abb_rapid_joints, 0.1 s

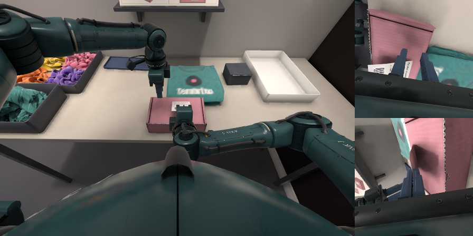R joints 58 21 -96 119 -10 -98 4, 454 -18 125, 91 2 -41, -41 0 -91, 0. L joints 97 15 -110 71 103 -75 -37, 545 71 137, 1 0 -100, 100 1 1, 28. Torso joints 409. Base. Head 0 52. Camera 104 0 529, 62 0 -79, 0 -100 0
T_ROB_R: MoveAbsJ [57.6,20.7,-96.1,118.8,-10.4,-97.9,4.4], vmax, fine, tool0;
T_ROB_R: g_MoveTo 0.1;
T_ROB_L: MoveAbsJ [97.5,15.2,-110.1,71.0,102.9,-75.1,-36.5], vmax, fine, tool0;
T_ROB_L: g_MoveTo 28.2;
Set_torso [408.5];
Set_base [0.0,0.0,0.0];
Set_head [0.1,52.0];

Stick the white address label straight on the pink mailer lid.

T_ROB_R: MoveAbsJ [55.8,20.7,-97.7,116.3,-12.7,-95.9,6.1], vmax, fine, tool0;
T_ROB_R: g_MoveTo 0.0;
T_ROB_L: MoveAbsJ [96.7,10.7,-110.4,69.3,103.0,-74.3,-33.8], vmax, fine, tool0;
Set_torso [409.8];
Set_base [0.0,0.1,0.0];
Set_head [0.2,51.9];
